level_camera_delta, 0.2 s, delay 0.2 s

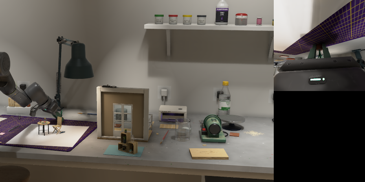R -408 604 2083, 45 77 46, -72 0 69, 21. Base. Camera 624, 0 21 98, 100 -1 0

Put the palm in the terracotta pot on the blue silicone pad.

R499480493500501500498 B500500500
